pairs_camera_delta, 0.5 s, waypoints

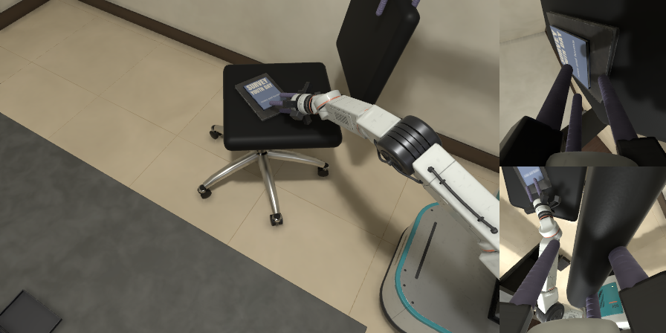R 407 -431 1045, -11 58 81, 46 -69 56, 72. L 107 -234 1372, -61 -16 77, 39 79 47, 49. Camera 1514, 0 -57 -82

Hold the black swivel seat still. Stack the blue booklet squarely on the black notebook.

R: position x=+1 y=+1 z=+0 rotation rx=+0.1 ry=+0.1 rz=+0.0 grip=-10 | L: position x=+9 y=-1 z=-17 rotation rx=-0.2 ry=+0.1 rz=-0.1
